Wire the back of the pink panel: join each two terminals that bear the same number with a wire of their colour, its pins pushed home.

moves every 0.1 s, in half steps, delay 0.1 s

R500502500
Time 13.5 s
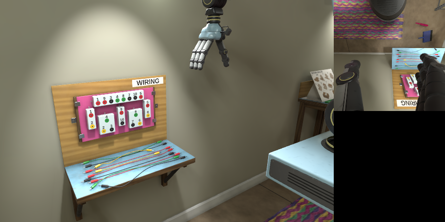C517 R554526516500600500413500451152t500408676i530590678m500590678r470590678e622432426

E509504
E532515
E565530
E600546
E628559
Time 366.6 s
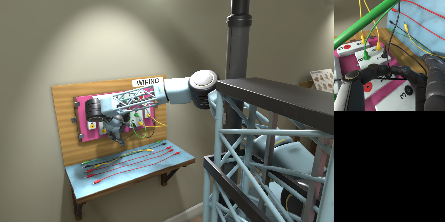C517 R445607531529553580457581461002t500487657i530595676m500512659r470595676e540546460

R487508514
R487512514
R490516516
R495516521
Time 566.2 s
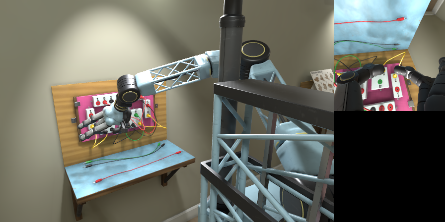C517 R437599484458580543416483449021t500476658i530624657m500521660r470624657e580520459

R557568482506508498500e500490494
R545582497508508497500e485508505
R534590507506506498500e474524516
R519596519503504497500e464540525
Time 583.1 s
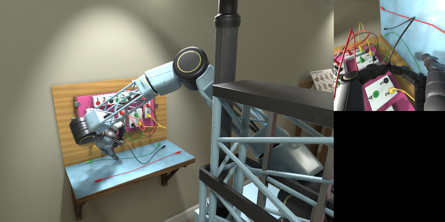C517 R442613504532547583454584470004t500483658i530594677m500511661r470595677e524526441

R473500541505500497500t500517491m500474482e460542497
R484500528e472528496
R492502516
R496502509t500514491i500499500m500477485r500498500
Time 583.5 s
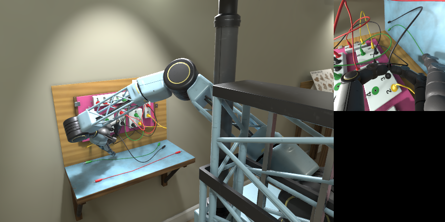C517 R436612513535542584457586475004t500484659i530594677m500511661r470595677e518534442

Rt500511493i500496501m500482489r500497501
Rt500509495i500497501m500485492
Ri500499500r500501500
Ri500502499
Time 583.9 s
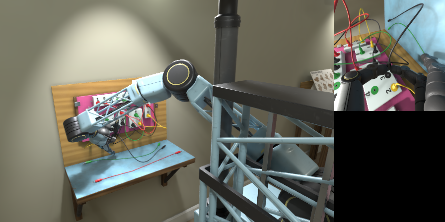C517 R435612514535542584457586475004t500484659i530591677m500511662r470592677e517534442

Re491516504
Re495524514
Re496530517
Re496530517
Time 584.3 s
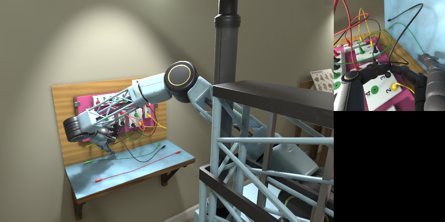C517 R435612514534542584457586474003t500484659i530593677m500511662r470594677e518536444

R495498505500504498500
R487496513497508497500t500510494i500501500m500485491r500501499
R477494516495510495500e456546490
R477494518493510496500i500501500e455556494
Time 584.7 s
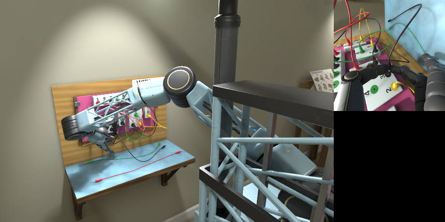C517 R433611515538543582457587475003t500484659i530594676m500511662r470594677e517541446

R486500520t500511494m500484490
R494502516t500512493m500481488
R500500510t500513492m500480487
Rt500510494i500498501m500485491r500498501
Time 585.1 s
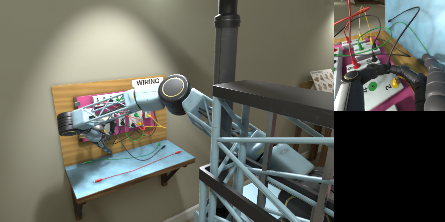C517 R430611519542544579458587474003t500484659i530595676m500511662r470595676e513548446

Ri500499500r500499501
hold
Rr500501500
R503502503
R501504506
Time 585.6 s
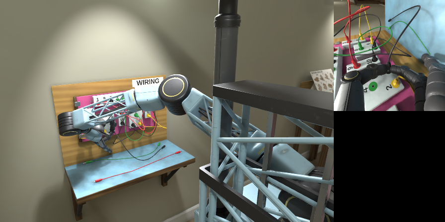C517 R430611519542544580458587474003t500484659i530593677m500511662r470594677e513548446

R502504508498502500500
R500504508
R500502510
R502504508
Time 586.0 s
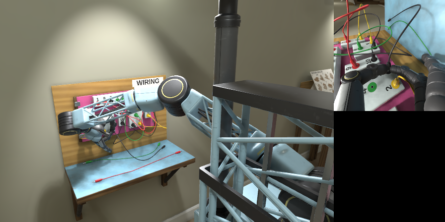C517 R429611520542545579458587473003t500484659i530593676m500511662r470595677e512549446

R503502505
Ri500501500m500483490
Rt500512493m500481488
Rt500514491m500479486
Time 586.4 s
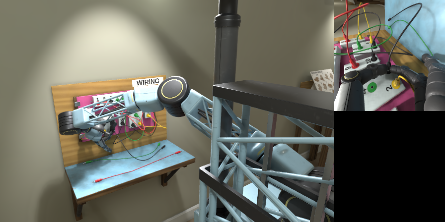C517 R429611521542545579458587474003t500484659i530594676m500511662r470595677e512549446

Rt500516490m500476483
R501504504t500518488m500473480
hold
R501504504500500500500
R499502504
R499502506e487518497
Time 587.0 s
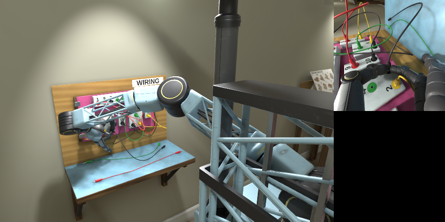C517 R429611522542544579458587474003t500484659i530595676m500511662r470595677e512549446

R499502506e488522501
R499504506e487522499
R497502507
hold
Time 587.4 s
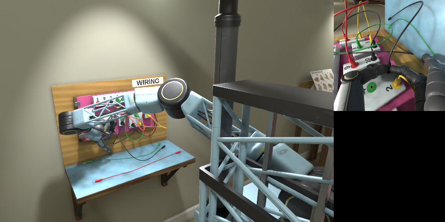C517 R429611522542545579458587474003t500484660i530595676m500511662r470595677e512551447

R497502505
R499502504
hold
hold
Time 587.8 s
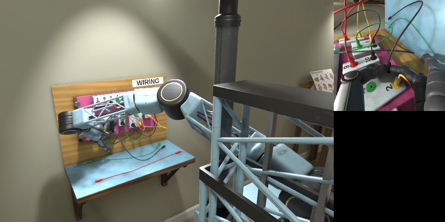C517 R428611523542544579458587474003t500484660i530595676m500511662r470595677e511552447

Ri500501499m500474481r500501499
Rt500511492i500510495m500483488r500510494
Rt500502497i500517491m500498495r500523486
Rt500496498i500522486m500507498r500522486
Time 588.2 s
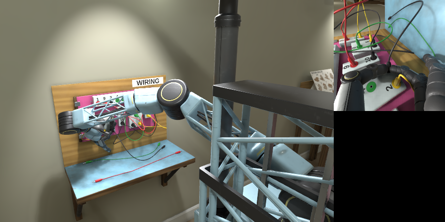C517 R428611523542544579458587474003t500484660i530600674m500511662r470600674e511552447

Rt500496499i500521485m500508499r500518487
Rt500495499m500508500r500515488
Rt500498500m500504501r500509492
Rm500501500r500504497
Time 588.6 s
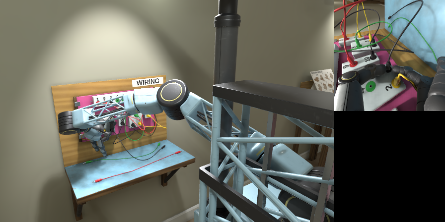C517 R428611523542545579458587474015t500480658i530623658m500518660r470625657e511552447

Rr500499501
R506500499m500499500
R511502495
R517502492
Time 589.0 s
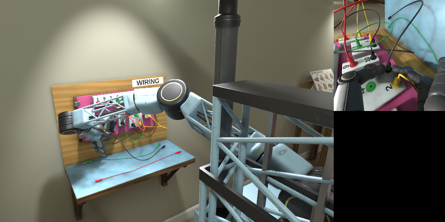C517 R428611523542544579458587474016t500479658i530624657m500518660r470625656e511552447

R520502489
R520502489
R518502490
R517504492
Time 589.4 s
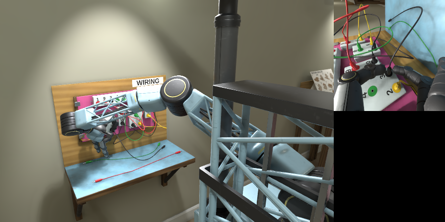C517 R432612521542544579458587474015t500479658i530624657m500518660r470625657e514549448

R513502495
R507502496
hold
hold
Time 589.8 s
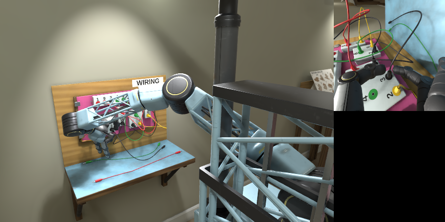C517 R433612520542545579458587474015t500479658i530624657m500518660r470625657e516547449

hold
Rt500502500m500498500
Rt500505500m500495500
hold
Rt500504500m500495500
Rt500504500m500495500
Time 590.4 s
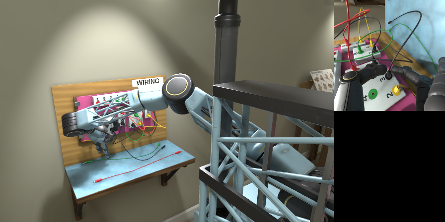C517 R433612520542545579458587474008t500483658i530624657m500514660r470625657e516547449

Rm500495500
Rt500504500m500495500
Rt500504500m500500499
Rt500503498i500499501m500494497r500498501
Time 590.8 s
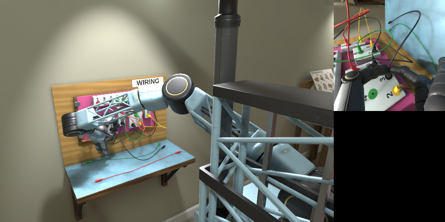C517 R433612520542545579458587474001t500486658i530624657m500510661r470625657e516547449

Rt500507495i500493506m500488493r500493506
Rt500508494m500483491r500493506
Ri500492506m500485491r500492506
Rt500508495i500492506r500492506
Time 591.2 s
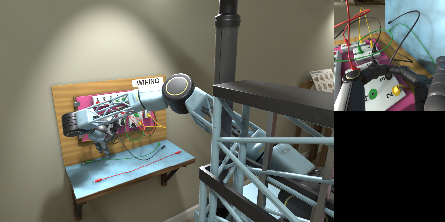C517 R433612520542545579458587474000t500488657i530619662m500508659r470620661e516547449

R501502504t500506496i500492506m500489494r500492506
R499502506i500492505r500492505
R498502511t500507496i500492505m500487493r500492505
R497502515t500509495i500492505m500485491r500492505
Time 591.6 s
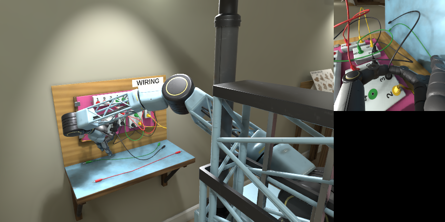C517 R433612520542545579458587474000t500488657i530610668m500508659r470610668e516548449

R496504517t500511494i500492505m500483490r500492505
R496504517t500512493i500493504m500480488r500492504
R496502517t500513492m500478486r500494503
R496502519t500514492m500477485r500495502
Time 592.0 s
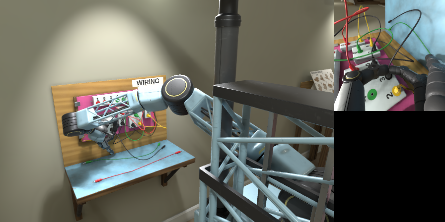C517 R433612521542544579458587474000t500488657i530601674m500508659r470600674e515548449

Rt500514492i500498501r500496502e483522496
hold
hold
hold
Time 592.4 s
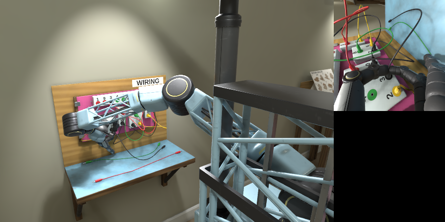C517 R433612521541544579458587474000t500488656i530598675m500508658r470595676e516549450

R490502517
R485504516
R485508516
R490512519
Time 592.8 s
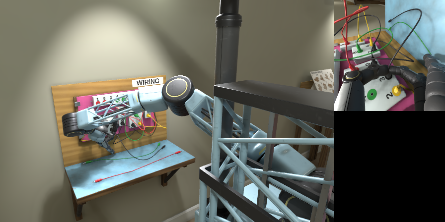C517 R433613521542544579458587474000t500488656i530598676m500508658r470594677e515549449

R495512522
R500508525
R502502524
R502498524
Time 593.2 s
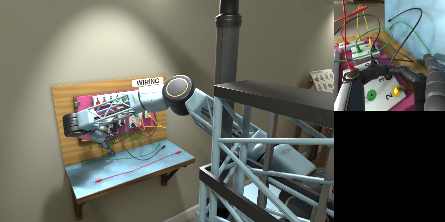C517 R433613522541544580457587474000t500488656i530598676m500508658r470594677e516549450

R499494523
R495490522
R492490518
R487494515
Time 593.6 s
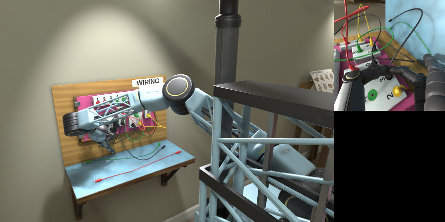C517 R433612522541544580458587473000t500489656i530598676m500509658r470594677e516548449

R491500514
R497504513
hold
hold
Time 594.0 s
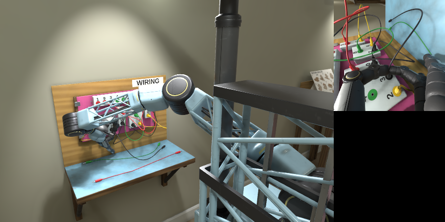C517 R433612522541544580458587474000t500489656i530598676m500509658r470594677e516548449

R497502513
hold
Rm500477486
R498502511t500507495i500506496m500485491r500508496
Rt500496500i500519488m500500498r500519490
R499502504t500489502i500520487m500511502r500521487
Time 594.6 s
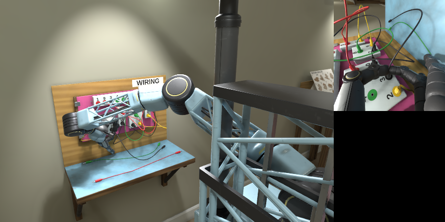C517 R433612521541544580458587474000t500488656i530600674m500509658r470598675e516548449

R501500496t500488502i500518487m500513502r500516489
R504498481t500489503i500512490m500513503r500507494e492504494
R508494465t500495501m500506501r500507494
R513496450t500499500i500504497m500501500
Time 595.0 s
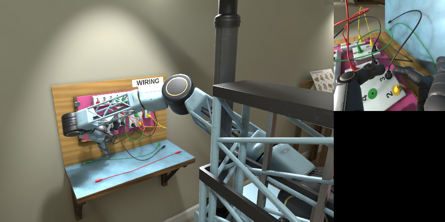C517 R433612519542545579458587474022t500477658i530622659m500522660r470613666e516548449

R520498436
R529498423r500506495
R540502418m500499500e507454476
R550506416499502502500r500505496e510448475
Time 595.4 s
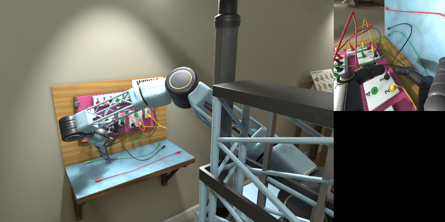C517 R437611506541544580458587474022t500477658i530625657m500522660r470615665e519542448

R554508417499502504500r500506495e510444471
R555508429496506509500r500505496e511446471
R550508443495508514500r500505496
R544508461493510522500r500505496
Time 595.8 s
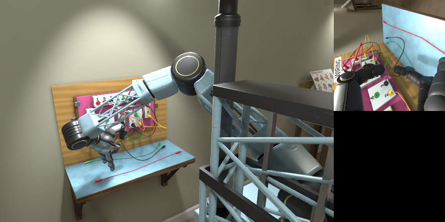C517 R447613490540546579454585474021t500477658i530625657m500521660r470619662e524529443

R540510476490512529500r500505495
R536510487489514533500
R535512492490516535500r500504496
R534510494490514535500r500503497
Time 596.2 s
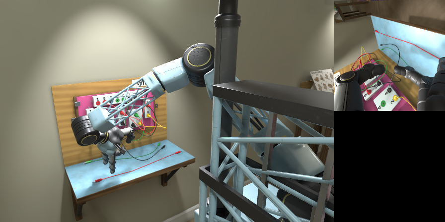C517 R454615485536558573436572474021t500477658i530625657m500521660r470621661e533522444

R534510494490514535500r500503497e554484518
R533510492490512535500r500503497
R534512494490514535500r500503497
R533510492490512535500r500503497
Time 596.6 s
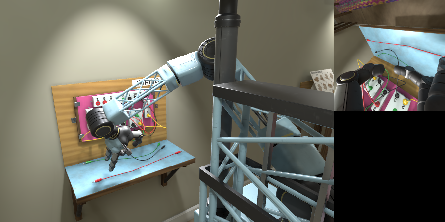C517 R461617483526570567418552477021t500477658i530625657m500521660r470619662e546517448

R533510492489512533500r500503497
R529510493490510529500r500506495e550490511
R523510494491508525500
R516508498494506518500r500507493
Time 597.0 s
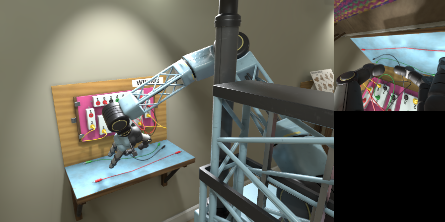C517 R466619482514578561407531482021t500477658i530625657m500521660r470620661e560513450

R512504499496504511500r500503497
Rr500502498
R504502501
Rr500504496
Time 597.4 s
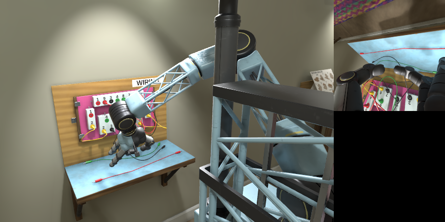C517 R468620481510580559404524483021t500477658i530625657m500521660r470622659e565512451

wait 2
R500500498r500504496 B500500499
R497500497 B500500497
R497502497 B500500494
R497502497 B500500492
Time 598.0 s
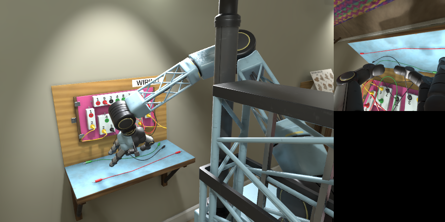C517 R468620481511580559404524484021t500477658i530625657m500521660r470622660e565511451

R494502493500498500500 B500500490
R489500488500496500500 B500500488
R486502487500496500500 B500500486
R483502484500496500500 B501500484
